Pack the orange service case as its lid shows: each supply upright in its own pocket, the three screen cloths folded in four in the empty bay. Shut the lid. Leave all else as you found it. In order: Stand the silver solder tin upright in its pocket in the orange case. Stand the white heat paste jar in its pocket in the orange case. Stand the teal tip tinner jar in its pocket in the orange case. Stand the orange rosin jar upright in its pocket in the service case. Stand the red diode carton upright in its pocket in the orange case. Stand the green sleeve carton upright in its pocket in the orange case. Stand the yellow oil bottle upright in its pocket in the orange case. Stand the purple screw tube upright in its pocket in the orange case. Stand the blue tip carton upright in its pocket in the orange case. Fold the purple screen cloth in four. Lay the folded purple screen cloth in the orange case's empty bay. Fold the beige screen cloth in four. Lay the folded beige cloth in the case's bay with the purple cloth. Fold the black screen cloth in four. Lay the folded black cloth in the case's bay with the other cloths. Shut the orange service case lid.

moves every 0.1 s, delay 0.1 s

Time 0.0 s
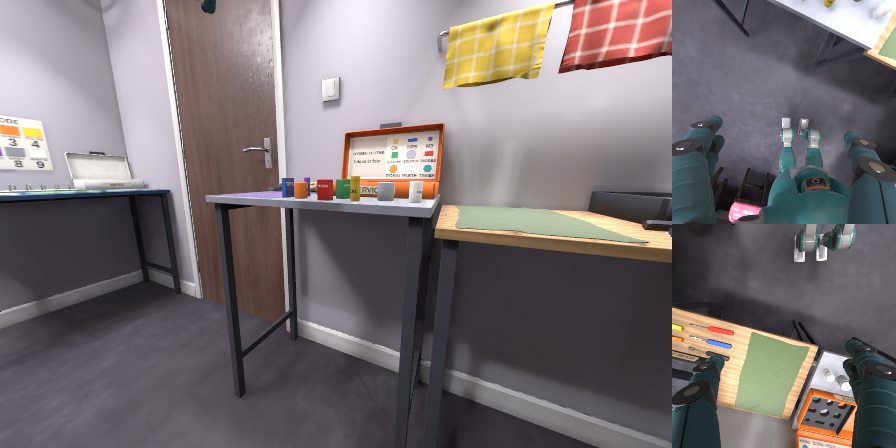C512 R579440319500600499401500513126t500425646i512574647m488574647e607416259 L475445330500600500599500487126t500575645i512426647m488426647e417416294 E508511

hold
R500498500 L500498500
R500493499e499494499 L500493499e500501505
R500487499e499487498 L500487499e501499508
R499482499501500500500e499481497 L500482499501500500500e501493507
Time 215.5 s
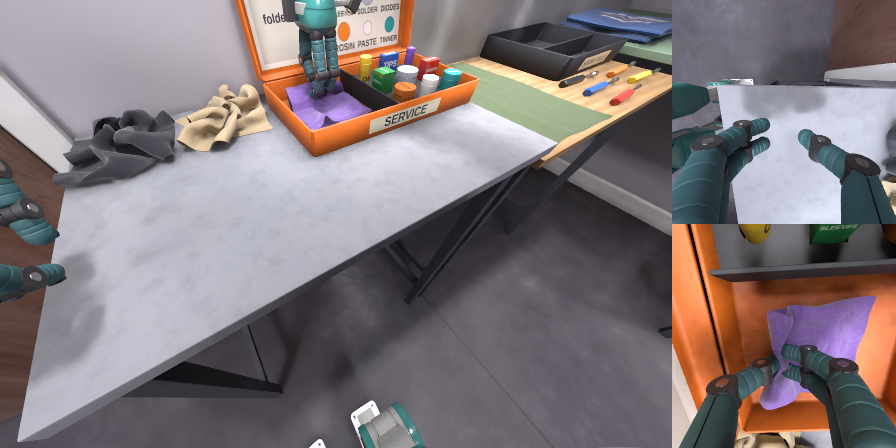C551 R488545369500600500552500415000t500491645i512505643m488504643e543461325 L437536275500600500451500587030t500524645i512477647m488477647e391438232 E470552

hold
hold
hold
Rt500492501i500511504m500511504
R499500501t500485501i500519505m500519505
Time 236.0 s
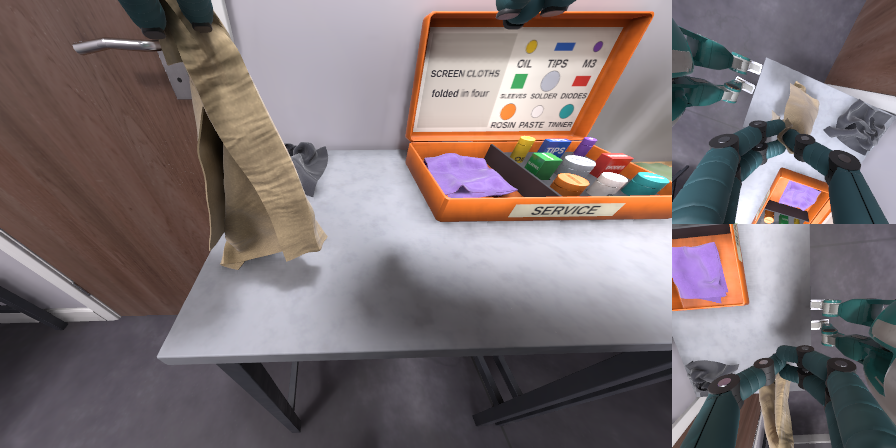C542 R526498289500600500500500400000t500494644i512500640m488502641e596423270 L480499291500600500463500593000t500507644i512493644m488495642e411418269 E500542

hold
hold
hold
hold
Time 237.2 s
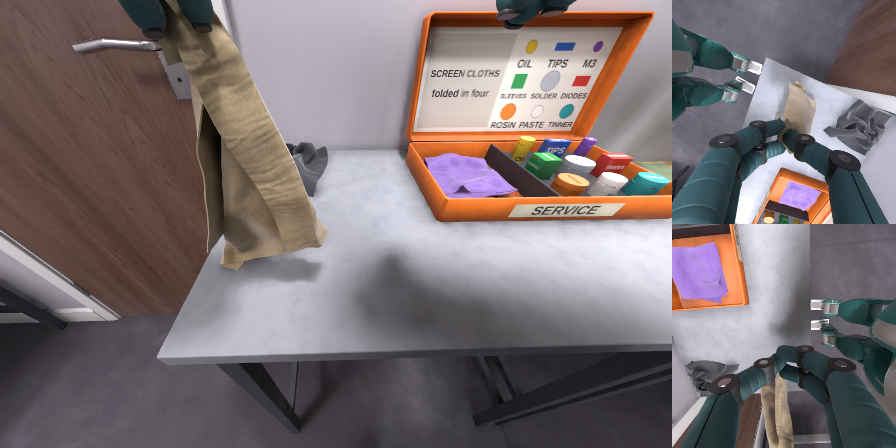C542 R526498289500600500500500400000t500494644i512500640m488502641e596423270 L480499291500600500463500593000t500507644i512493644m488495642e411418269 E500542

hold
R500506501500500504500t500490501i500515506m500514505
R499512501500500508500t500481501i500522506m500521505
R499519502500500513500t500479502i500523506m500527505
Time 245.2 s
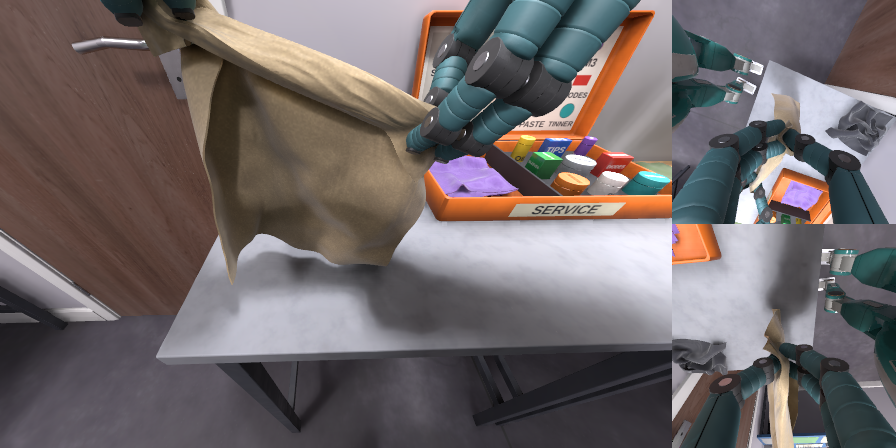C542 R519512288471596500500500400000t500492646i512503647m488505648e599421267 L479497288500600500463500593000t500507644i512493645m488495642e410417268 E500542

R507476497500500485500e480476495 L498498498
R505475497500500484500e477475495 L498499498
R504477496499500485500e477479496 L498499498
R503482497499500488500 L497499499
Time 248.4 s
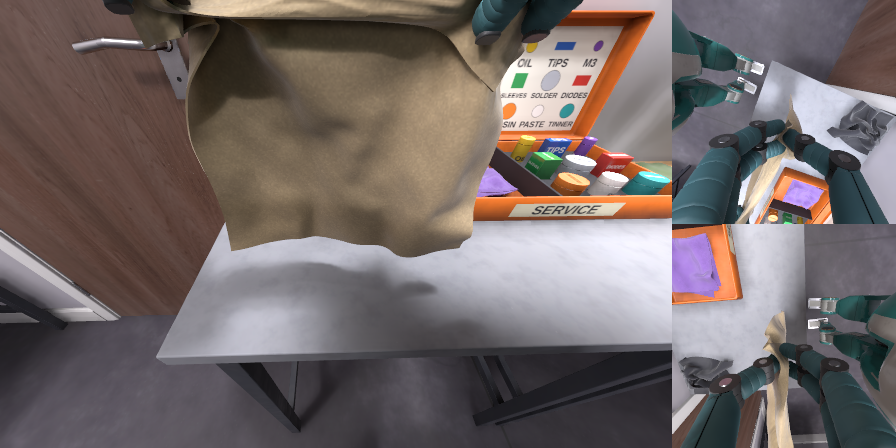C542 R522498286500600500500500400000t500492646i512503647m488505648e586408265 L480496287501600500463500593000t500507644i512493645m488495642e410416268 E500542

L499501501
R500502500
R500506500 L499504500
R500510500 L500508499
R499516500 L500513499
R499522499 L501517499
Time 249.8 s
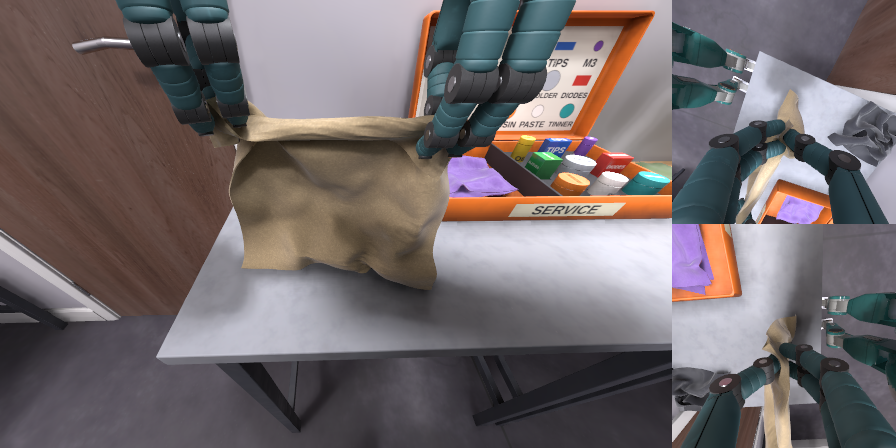C542 R521517293500600500500500400000t500492646i512503647m488505648e581419275 L480514295500600500463500593000t500507644i512493644m488495642e415426276 E500542

R500516517 L500515517
R499516516 L500516516
R500516515 L500517515e507509507
R500516515e493510507 L500516516
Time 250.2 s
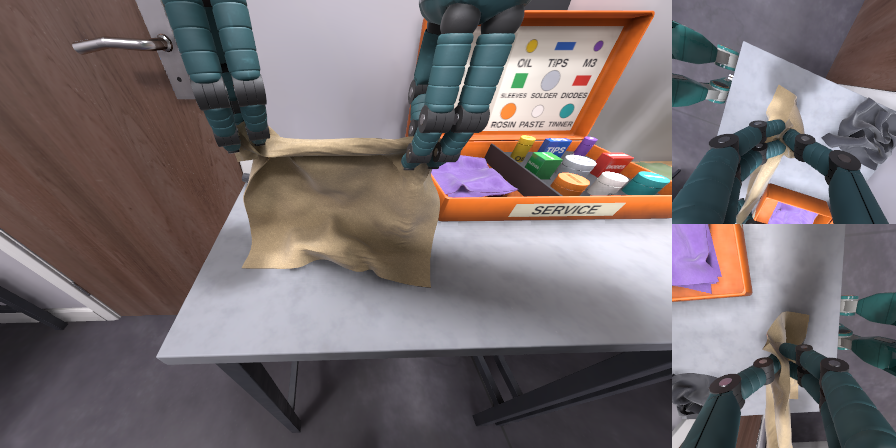C542 R521524301500600500500500400000t500492646i512503647m488505648e579425279 L480520302500600500463500593000t500507644i512493644m488495642e417431279 E500542

R500516515 L501516516
R500516515 L500516515
R500518515 L500517515
R500517516 L500517516
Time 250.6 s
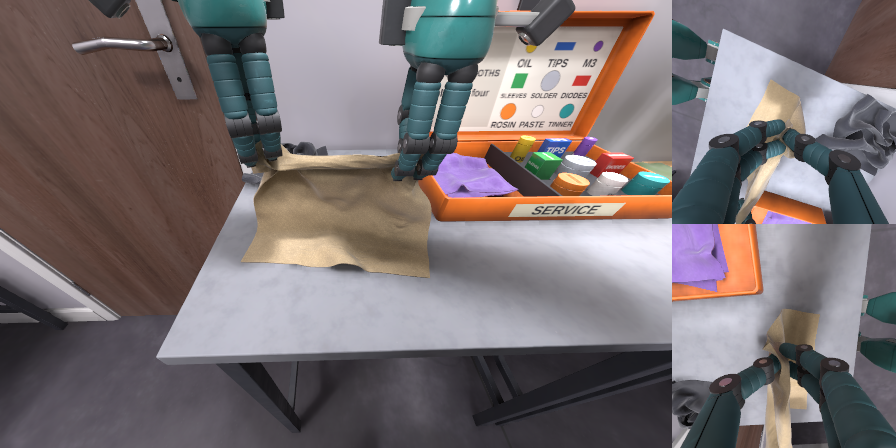C542 R521532307500600500500500400000t500492646i512503647m488505648e576431282 L480528309500600500463500593000t500507644i512493644m488495642e420436282 E500542

R500516516 L500516516
R500516515 L501516515
R500513513 L500513512
R500509509 L500510509
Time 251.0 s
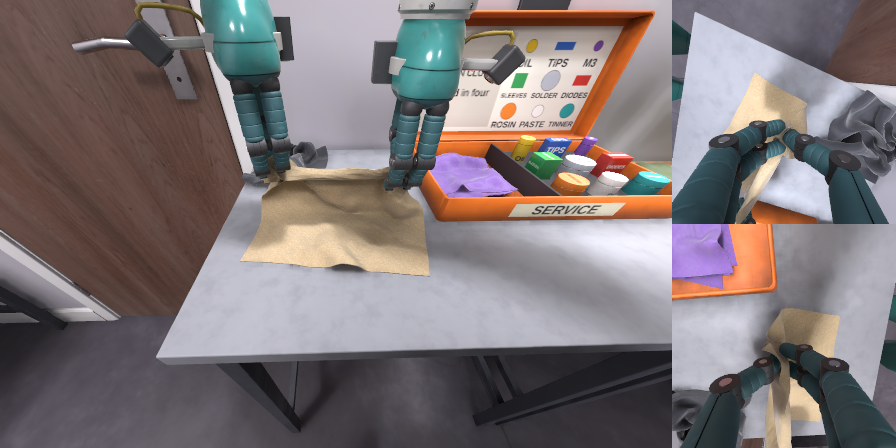C542 R521539314500600500500500400000t500492646i512503647m488505648e574437285 L480535315500600500463500593000t500507644i512493644m488495642e422442284 E500542

R500505505 L500505505
hold
R500500500
hold
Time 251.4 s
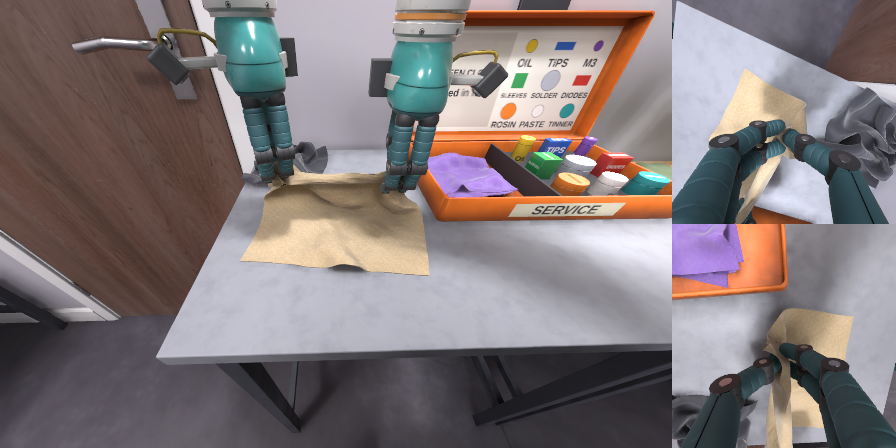C542 R521541316500600500500500400000t500492646i512503647m488505648e574438285 L480537317500600500463500593000t500507644i512493644m488495642e423443285 E500542

L500500500
R500500499 L500501498
R500501495 L500502495
R500502491 L500503490
R500502488 L500505486
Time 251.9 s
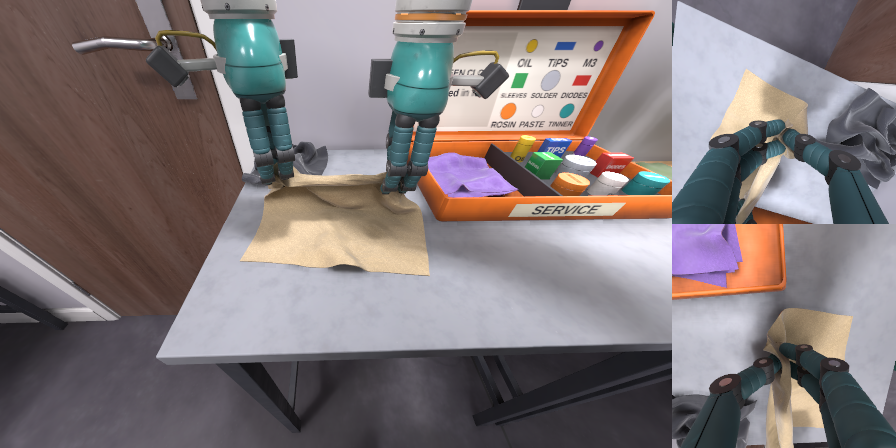C542 R521541314500600500500500400000t500492646i512503647m488505648e574438285 L480537316500600500463500593000t500507644i512493644m488495642e422443285 E500542

R500503486 L500507484
R500505484 L499509483
R500506483 L499510483
R500506483 L500511484
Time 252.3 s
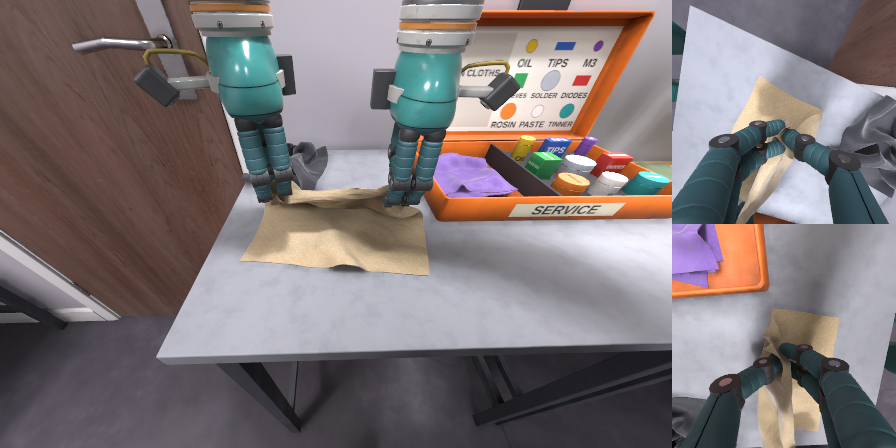C542 R521543308500600500500500400000t500492646i512503647m488505648e574436285 L480541309500600500463500593000t500507644i512493644m488495642e421443284 E500542

R500507484 L500511485
R500508488 L500512488
R500509492 L500512492
R500510496 L500512496
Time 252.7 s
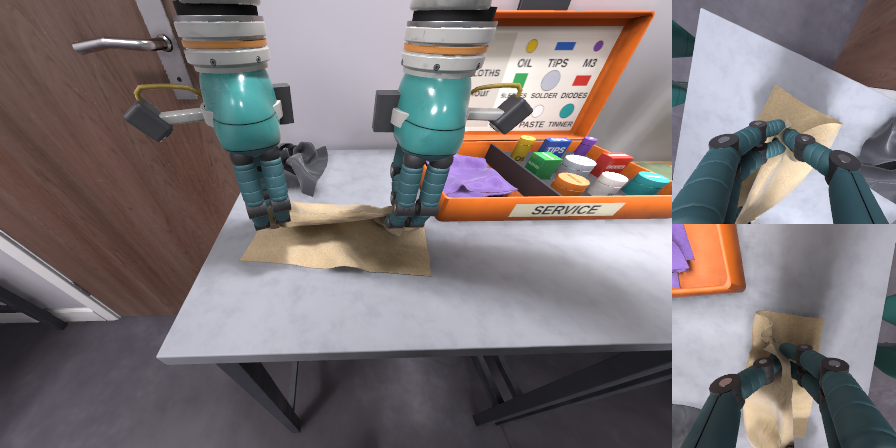C542 R521546302500600500500500400000t500492646i512503647m488505648e573437285 L480545303500600500463500593000t500507644i512493644m488495642e421445285 E500542

R500510500 L500511499
R500510502 L500510501
R500509502 L500509501
R500507501 L500508501
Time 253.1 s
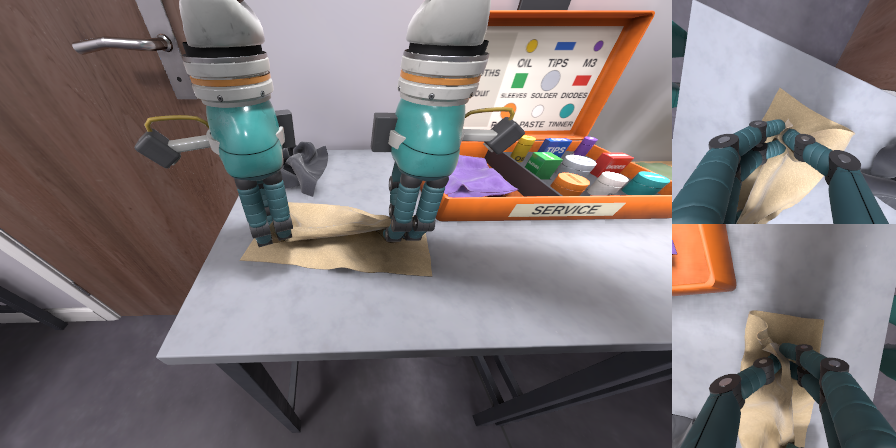C542 R521550302500600500500500400000t500492646i512503647m488505648e572440286 L480550303500600500463500593000t500507644i512493644m488495642e422448286 E500542

R500504501e496500501 L500505501
Le502498500
hold
L500500500
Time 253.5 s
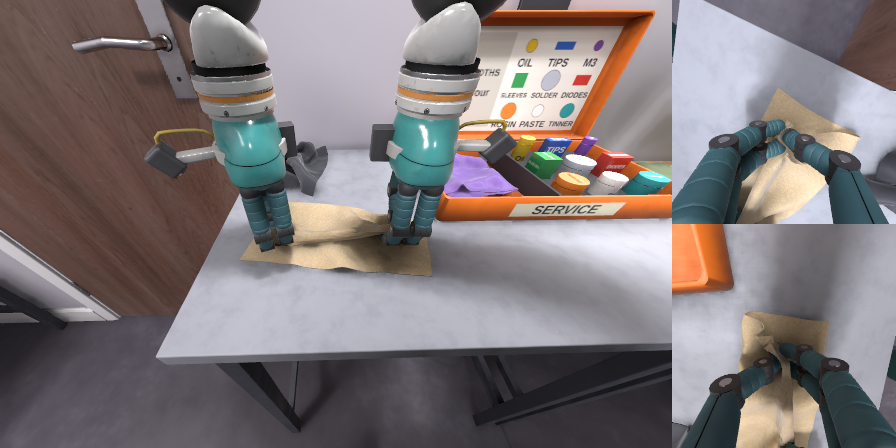C542 R521551302500600500500500400000t500492646i512503647m488505648e571439286 L480552303500600500463500593000t500507644i512493644m488495642e423448286 E500542

hold
hold
R500496501 L500495501
R501491502 L500490503
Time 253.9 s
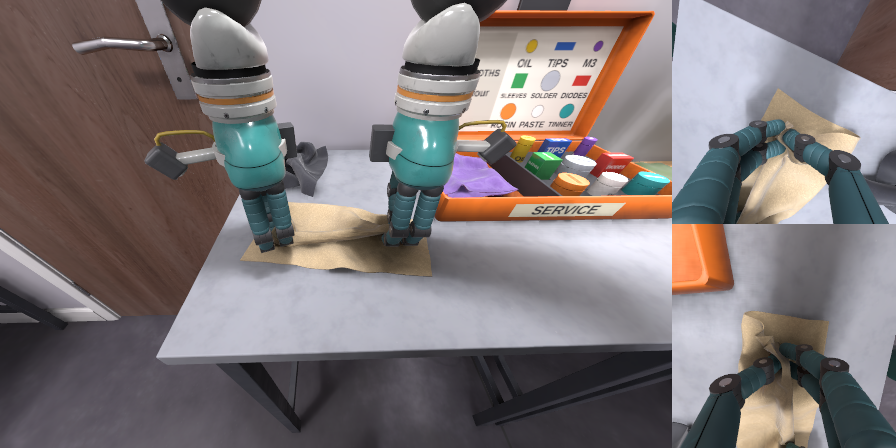C542 R521551302500600500500500400000t500492646i512503647m488505648e572439286 L480552303500600500463500593000t500507644i512493644m488495642e423448286 E500542

R500486504 L500485507
R500484508 L500484511
R500488512 L500488516
R500494515 L500493520
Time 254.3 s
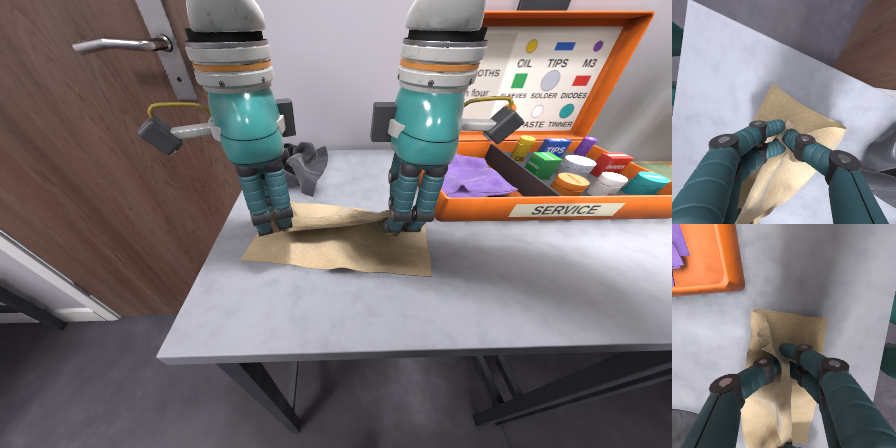C542 R521545305500600500500500400000t500492646i512503647m488505648e573437285 L480546306500600500463500593000t500507644i512493644m488495642e422445285 E500542

R501498517 L500497522
R500500518 L501499523
R500503517 L501503522
R500505517 L500507520
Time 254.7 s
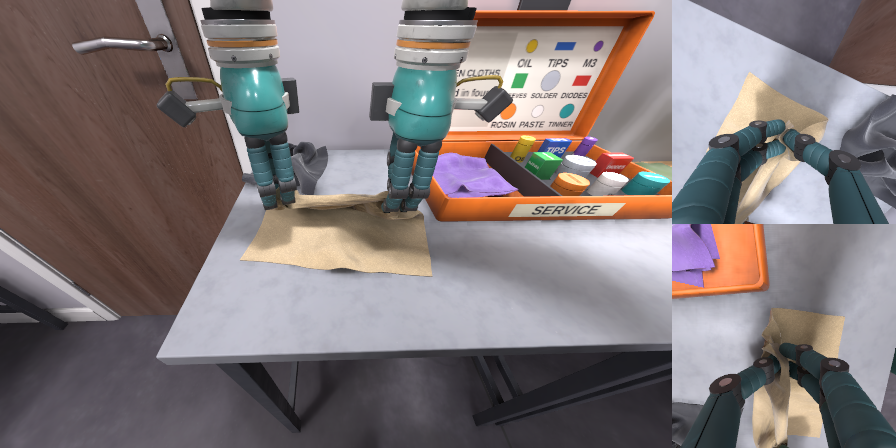C542 R521545312500600500500500400000t500492646i512503647m488505648e573440286 L480545316500600500463500593000t500507644i512493644m488495642e424448286 E500542

R500506513 L500508515
R500505509 L500506511
R500503505 L500503506
hold
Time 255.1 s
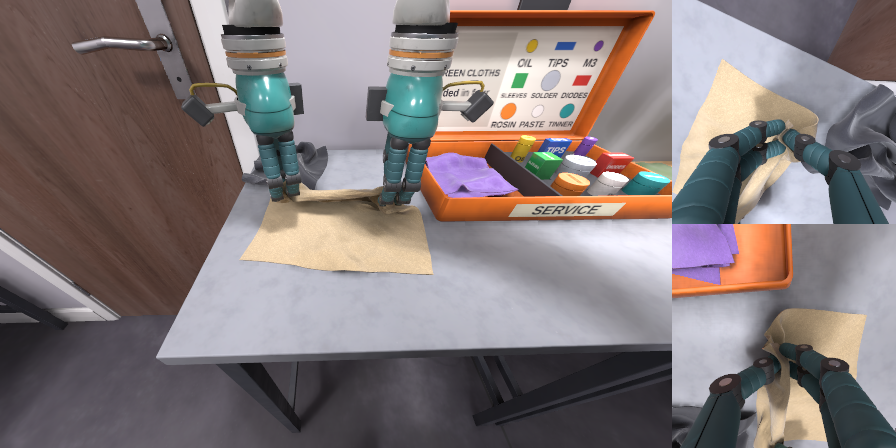C542 R521547317500600500500500400000t500492646i512503647m488505648e572443287 L480548322500600500463500593000t500507644i512493644m488495642e426451287 E500542

hold
hold
R500499500t500519489i500485492m500484491 L500499500t500515502i500486503m500484505
R500497500t500505495i500500496m500498496 L500497500t500524501i500477502m500474505
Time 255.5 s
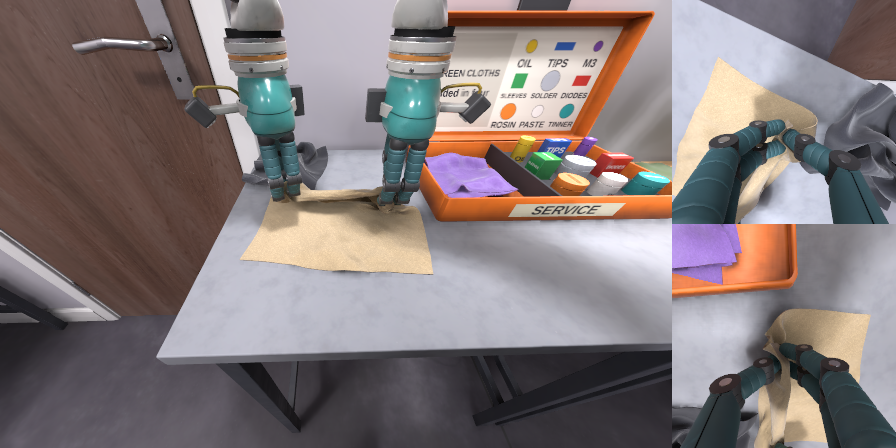C542 R521547317500600500500500400000t500492646i512503647m488505648e572443287 L480548322500600500463500593000t500509644i512492645m488494643e426451287 E500542

R500496500t500488499i500516499m500515499 L500496500t500524501i500477502m500473505
R500496500t500482500i500521500m500520499 L500496500t500509500i500490500m500489501
R500497500t500481501i500521501m500520500 L500497500t500499500i500499500m500500499
R500497500t500490501i500511501m500511501 L500497500i500503500m500504499
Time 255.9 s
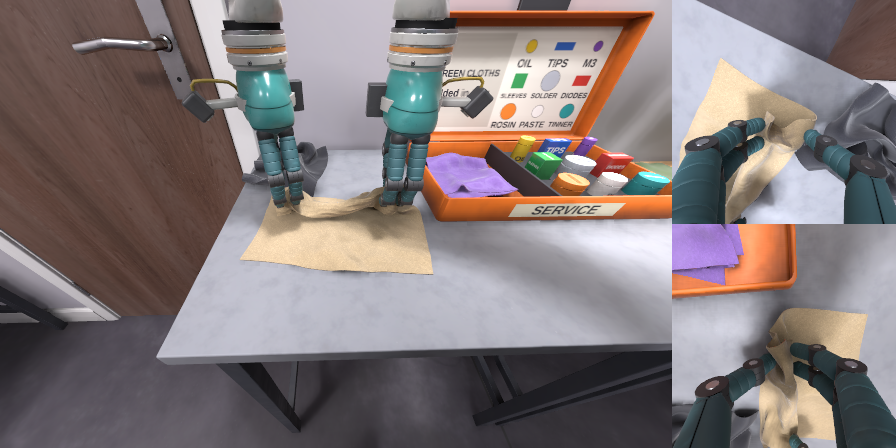C542 R521546317500600500500500400028t500477645i512521646m488521646e573442286 L480546322500600500463500593040t500529646i512472647m488472647e426450287 E500542

R500496499m500504500 L500497500
R500496500 L500497500
Rt500501500 L500498500
L500499500
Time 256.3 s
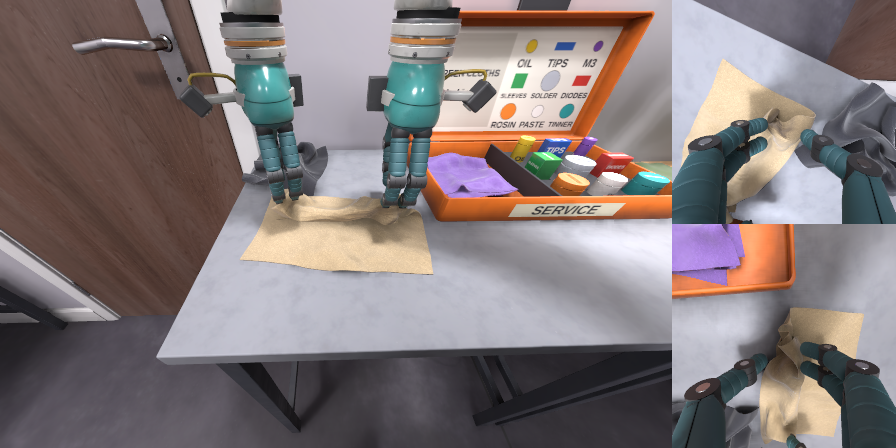C542 R521544317500600500500500400034t500474645i512525647m488525646e573441286 L480545322500600500463500593035t500527646i512475647m488475647e425450287 E500542

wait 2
R501494498 L499494499
R502488496 L498488496
R503485491500501500500 L498485491500503500500
R503488486 L497488487500506500500
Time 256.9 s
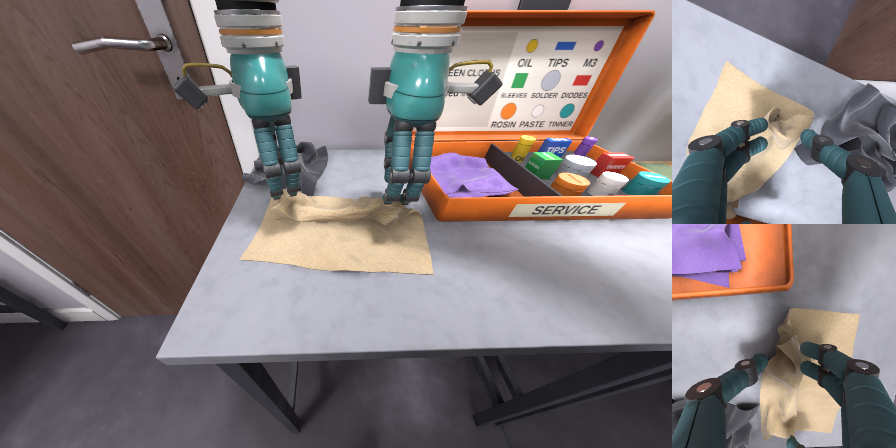C542 R522541316500600500500500400034t500474645i512525647m488525646e575438285 L480541321500600500463500593035t500527646i512475647m488475647e423447286 E500542

R504493484500502500500 L496493485500510500500
R504498482500503500500 L496498483500514500500
R504502481500504500500 L496502482500516500500
R504503480500503500500 L496503481500516500500e493495497
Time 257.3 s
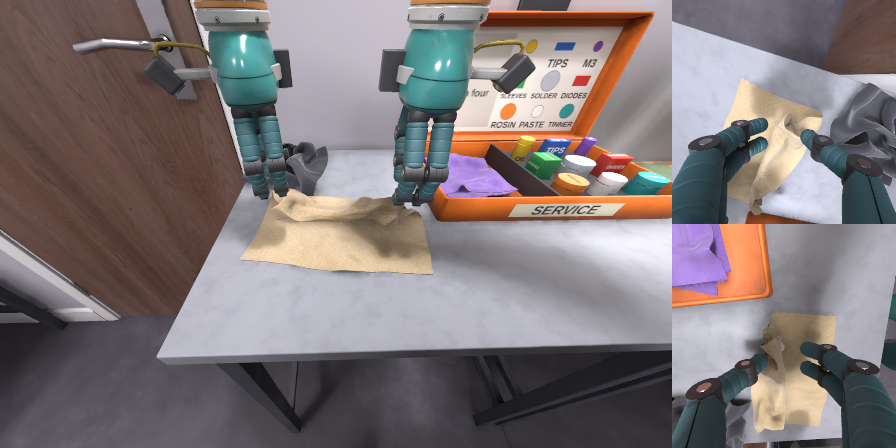C542 R523538309500600500496500400034t500474645i512525647m488525646e577434283 L478539314500600501480499598035t500527646i512475647m488475647e419444284 E500542

R504503479499503500500 L496503481499516500500e494495497
R504503480499503500500 L496503481499516500500
R504502485500503500500e499492497 L497502485500513500500
R503502488 L497502489500509500500
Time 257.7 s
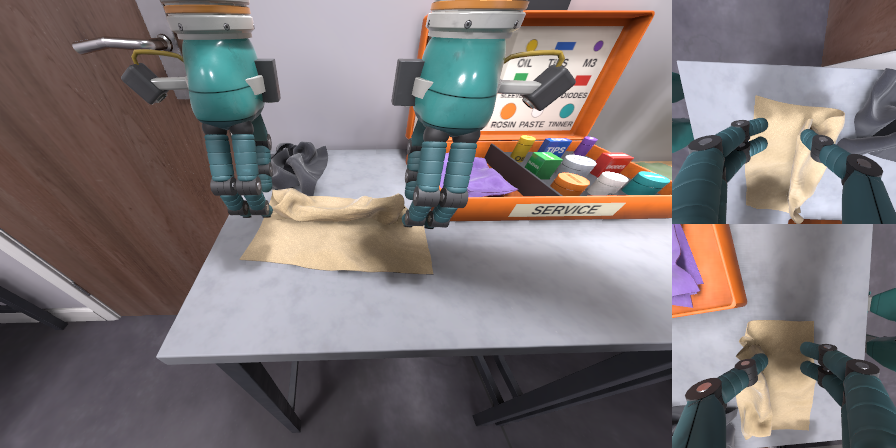C542 R525540300500600500492500400034t500474645i512525647m488525646e578431282 L477540306500600500503500600035t500527646i512475647m488475647e417443283 E500542

L498501494500505500500
hold
R500500500
hold
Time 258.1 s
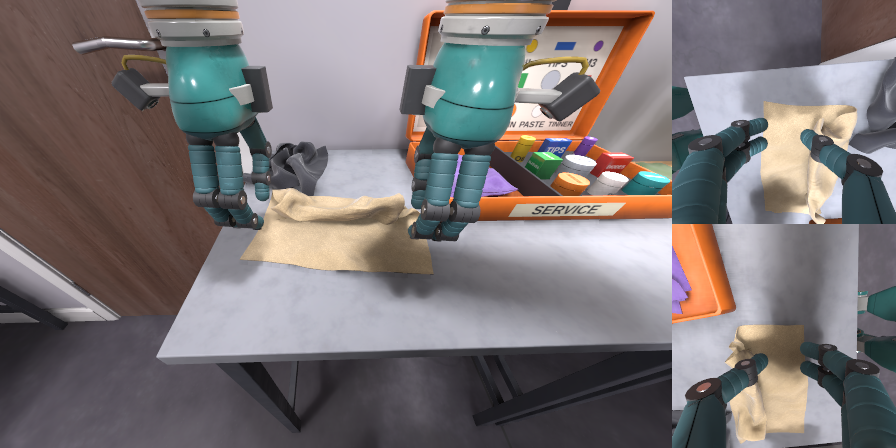C542 R526540298500600500491500400034t500474645i512525647m488525646e578430281 L476540304500600500510500600035t500527646i512475647m488475647e416442283 E500542

R500501500
R500505499 L501505500
R501511499500499500500 L501511499
R502516498500498500500 L501516498
R502518498 L501518499500501500500
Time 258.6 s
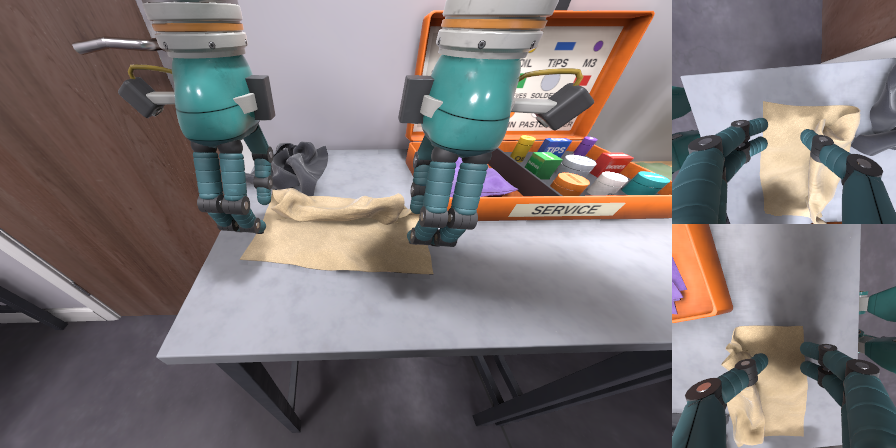C542 R526543298500600500492500400034t500474645i512525647m488525646e577432283 L476544304500600500510500600035t500527646i512475647m488475647e417445284 E500542

R501516498500499500500 L501516499
R500511500 L500512499
R500509500 L500509500
R500509500 L500508500
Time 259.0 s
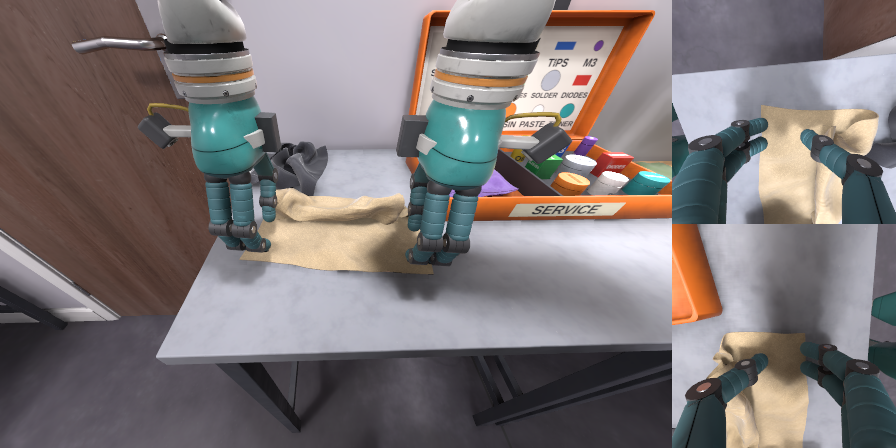C542 R526549297500600500493500400034t500474645i512525647m488525646e576436284 L476550303500600500511500599035t500527646i512475647m488475647e418449285 E500542

R500509500 L500509500
R500509500 L500509500
R500507500 L500507500
R501505500 L500504500
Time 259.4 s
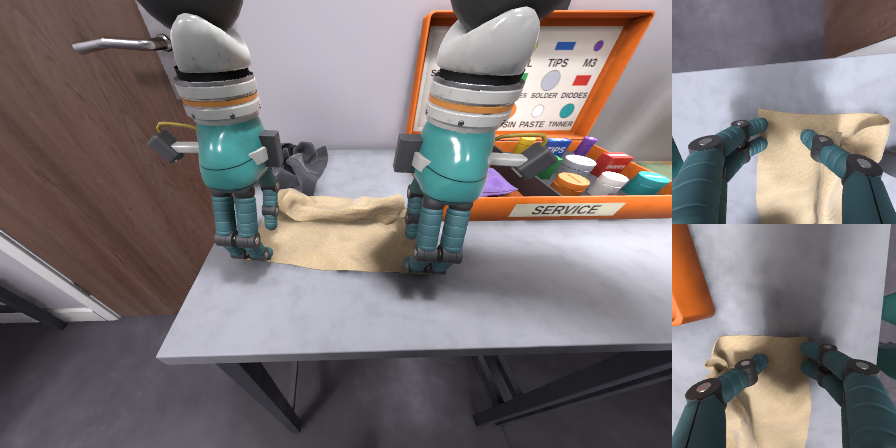C542 R526553297500600500493500400034t500474645i512525647m488525646e575439285 L476553303500600500511500599035t500527646i512475647m488475647e419451285 E500542

L500503500
hold
R500502501m500500501 L500503501
Lt500499500
Rt500504500i500496500m500497500 Lt500495500i500504500m500504500
